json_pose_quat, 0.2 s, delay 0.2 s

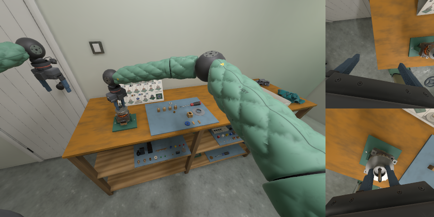R 702 340 1005, 0 0 -100, 82 -57 0, 35. L 657 652 1148, 0 0 -100, 0 -100 0, 110. Camera 149 16 1459, 78 5 -63, 7 -100 1
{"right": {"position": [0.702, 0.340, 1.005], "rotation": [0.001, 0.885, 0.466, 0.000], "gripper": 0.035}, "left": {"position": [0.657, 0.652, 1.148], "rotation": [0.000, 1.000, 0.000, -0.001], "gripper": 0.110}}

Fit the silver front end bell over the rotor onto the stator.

{"right": {"position": [0.702, 0.339, 0.985], "rotation": [0.001, 0.885, 0.466, 0.001], "gripper": 0.025}, "left": {"position": [0.657, 0.652, 1.149]}}
